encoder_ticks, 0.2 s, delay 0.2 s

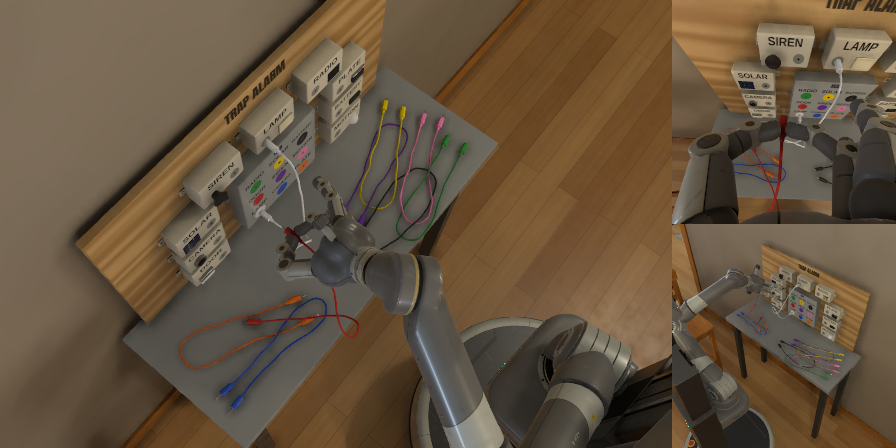R joints -101 65 -126 103 54 77 43, 586 287 360, 81 10 -58, 12 -99 0, 5, tips 0 -16 159, 30 95 176, 0 12 162, -30 95 176. Torso joints 498. Base. Camera 237 573 1490, 25 -29 -92, -70 -71 3
894,2784,610,3219,2668,2923,2542,5,0,-16,159,30,95,176,0,12,162,-30,95,176,498,0,0,2048

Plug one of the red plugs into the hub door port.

923,2819,707,3337,2821,2823,2457,0,0,-6,152,30,91,178,0,-6,150,-30,91,178,498,0,0,2048
